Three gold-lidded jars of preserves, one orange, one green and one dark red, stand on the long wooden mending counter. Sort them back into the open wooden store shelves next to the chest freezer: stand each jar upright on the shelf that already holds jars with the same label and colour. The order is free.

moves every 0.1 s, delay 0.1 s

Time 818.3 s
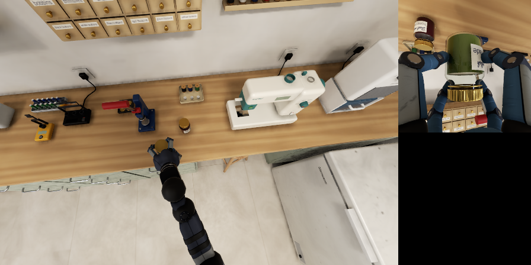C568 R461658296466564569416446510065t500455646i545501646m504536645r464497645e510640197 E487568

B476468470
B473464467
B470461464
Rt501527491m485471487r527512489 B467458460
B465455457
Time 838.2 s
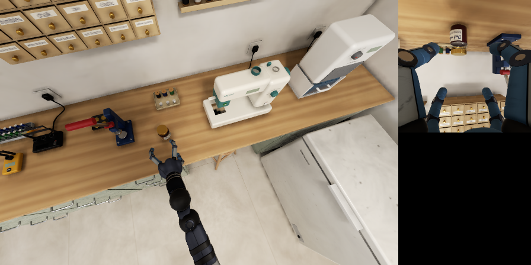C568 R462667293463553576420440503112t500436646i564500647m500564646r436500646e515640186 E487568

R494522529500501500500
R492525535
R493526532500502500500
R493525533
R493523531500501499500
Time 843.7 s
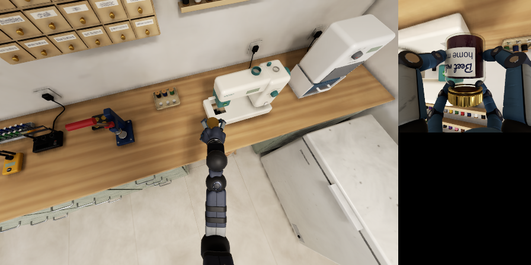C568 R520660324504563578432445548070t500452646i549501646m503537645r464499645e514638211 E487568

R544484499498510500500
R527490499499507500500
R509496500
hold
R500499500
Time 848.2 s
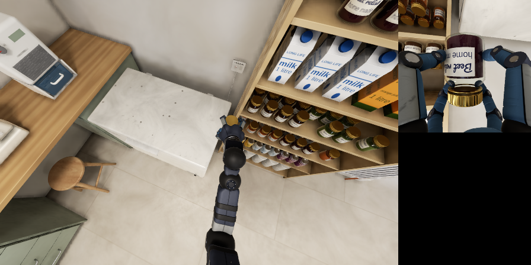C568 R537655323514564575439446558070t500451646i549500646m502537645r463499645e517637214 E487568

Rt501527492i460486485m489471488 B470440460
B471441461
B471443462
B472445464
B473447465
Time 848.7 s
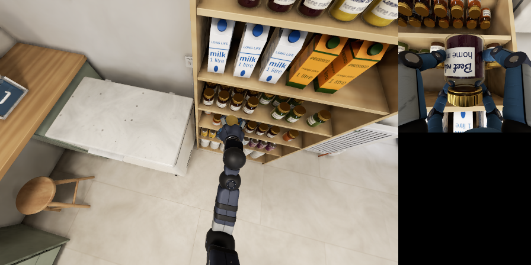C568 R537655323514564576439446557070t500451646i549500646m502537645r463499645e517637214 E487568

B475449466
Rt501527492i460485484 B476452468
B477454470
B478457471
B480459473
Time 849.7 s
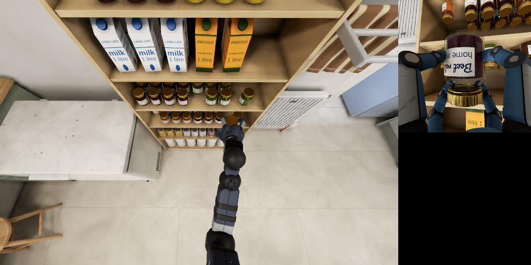C568 R537655323514564576439446557070t500451646i549500646m502537645r463499645e517637214 E487568

B489477485
B491480487
B492483489
B494487491
B495490493
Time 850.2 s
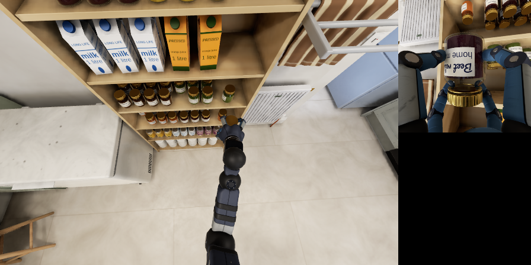C568 R537655323514564576439446557070t500451646i549500646m502537645r463499645e517637214 E487568

B497493496
hold
hold
hold
hold
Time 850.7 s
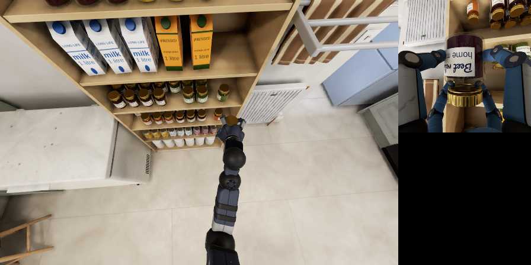C568 R537655323514564575439446558070t500451646i549500646m502537645r463499645e517637214 E487568

hold
E503488
E508461
E515430
E519409
E520407
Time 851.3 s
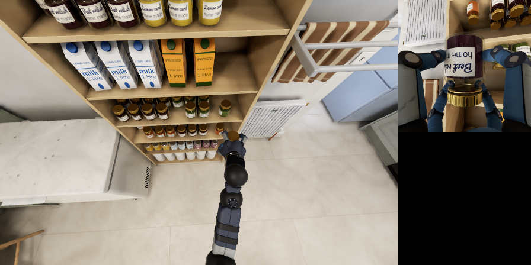C560 R540656320516564575441446559070t500451646i549500646m502537645r463499645e516639211 E488561

E516427
hold
hold
hold
hold
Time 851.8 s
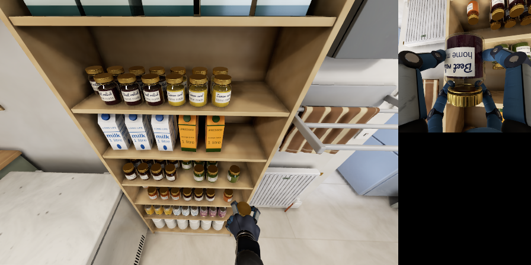C540 R546662312522564574445446564070t500451646i549500646m502537645r463499645e514644206 E493540

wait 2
Rt501527492i460484484m488472489r528508490
R500489502
R499468507501500500500
R499453511501499500500
R499448512501499499500
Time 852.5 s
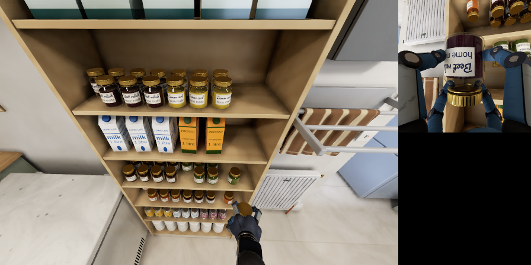C540 R546656313522564574445445563070t500451646i549500646m501537645r463498646e515643208 E493540

R500448511502499499500
R498448512
R499448512501499500500
R500447512502499500500
R499448512502499499500
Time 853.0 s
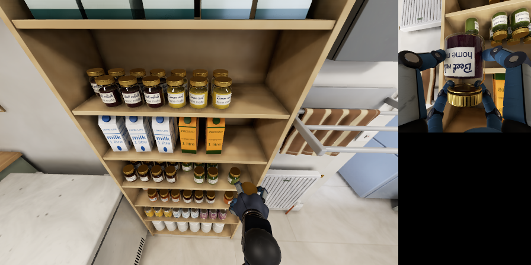C540 R546628320521562576444444561070t500451646i549500646m501537645r463498646e519635225 E493540

R500448511
R500448511501499500500
R499448512502499500500
R499449512
R499449511502499499500
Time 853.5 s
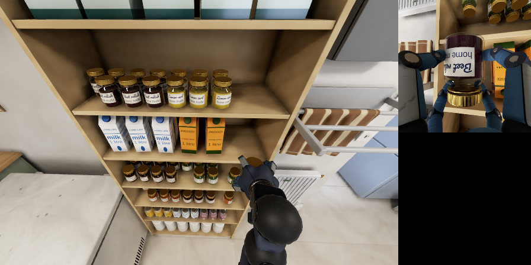C540 R545599326520559578442443558070t500451646i549500646m501537645r463498646e523620244 E493540

R499448511
R499448511502499500500
R499448512
R499449511502500499500
R500449513
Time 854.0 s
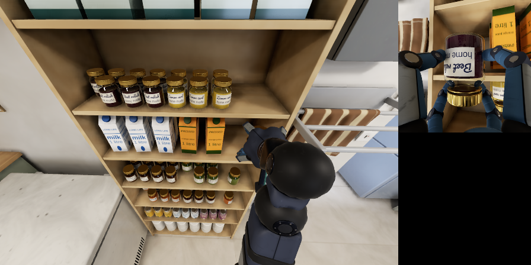C540 R545571332519557580441442556070t500451646i549500646m501537645r463498646e526598258 E493540

R501450515502499500500
R502456521
R505469528
R507483534501500499500
R508493537
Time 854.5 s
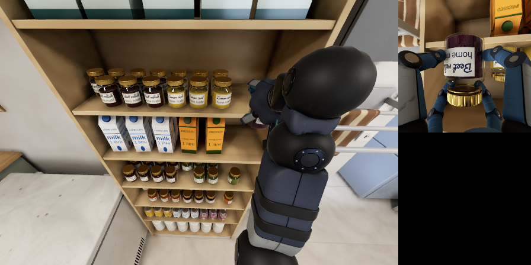C540 R546548343519555581441441554070t500451646i549500646m501537645r463498646e527574265 E493540

R508499537
R509501538
R510502537
R509503535t501527492m490473489r528509490
R507505529
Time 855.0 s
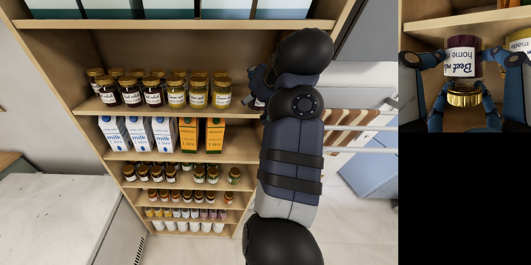C540 R550547364519555581440441554070t500451646i549500646m501537645r463498646e528558266 E493540

R505507520
R504509512
R501509506
R500507502
R500505500
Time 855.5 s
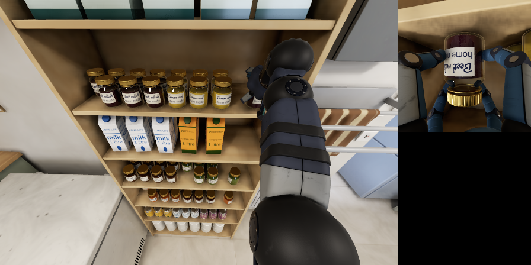C540 R553551374520554582440441554070t500450646i549499646m501537645r463498646e526547264 E493540

R500503500t501516497i475495494m497484496r516503496
R501503500t500501500i498499500m499498500r502500500
Rt500499500i501500500m500500499r500501500
Rm500500499r500501500
Rt500499500i500499500m499500500r500501500
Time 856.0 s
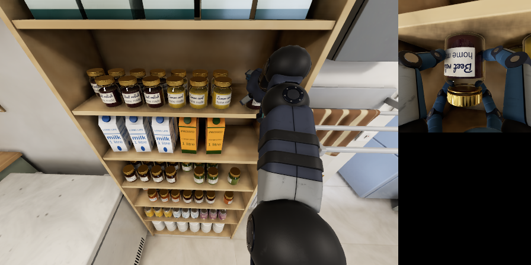C540 R553553374520554582440441553074t500449646i551501646m502539646r461498646e527550265 E493540

Ri500498500m499500500r499500500
Rt500497500i503498500m499502500r497500500
Rt500497500
Rt500493500i507498500m499509500r491501500
Rt500492500i509499500m499516500r485501500
Ri507500500m499516500r484502500
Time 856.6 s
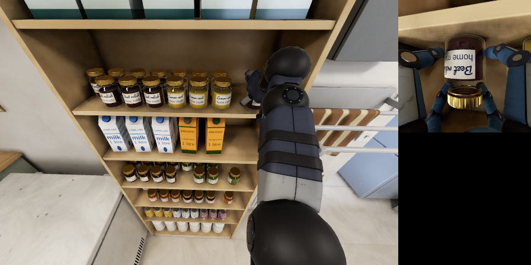C540 R553553374520554582440441554086t500443646i556499646m500545646r455499646e527550265 E493540

Rt500498500i503501500m500510500
Ri499501500
R498497495t500499500i501501500m500504500r496500500
R495493483t500496500i504500500m500507500r494500500
R493490473i503500500
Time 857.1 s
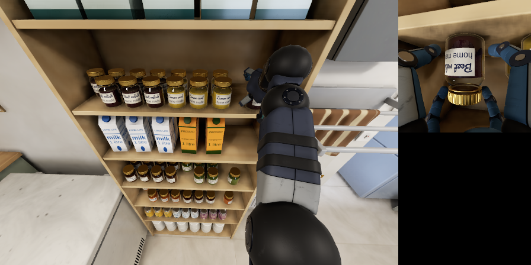C540 R552552372520554582440441554105t500438646i561500646m500559646r441500646e527552265 E493540

R492489467t500498500
R491489463
R490492458
R489495456500500500500
R489496455
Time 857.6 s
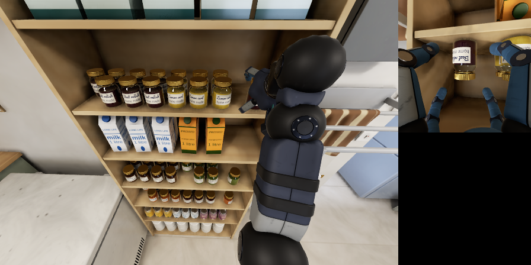C540 R547547351520553582440440553113t500436646i564500646m500564646r436500646e527569265 E493540

R491497460500500500500
R495499478
hold
hold
hold
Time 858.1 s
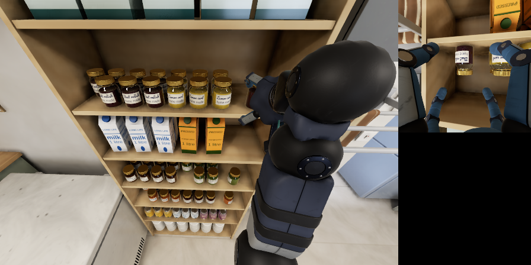C540 R544546338520553582440440553113t500436646i564500646m500564646r436500646e527576265 E493540

hold
hold
hold
hold
hold
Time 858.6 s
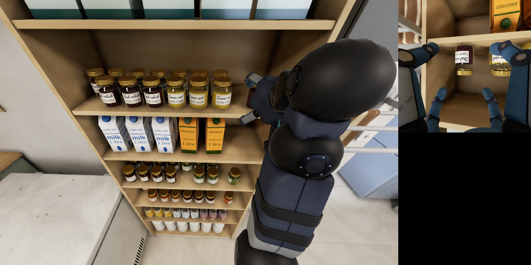C540 R544546338520553582440440553113t500436646i564500646m500564646r436500646e527575265 E493540

hold
hold
hold
hold
hold
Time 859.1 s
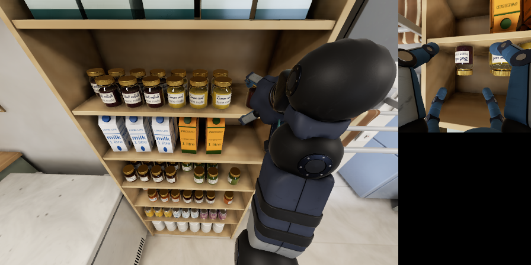C540 R544546338520553582440440553113t500436646i564500646m500564646r436500646e527575265 E493540

done
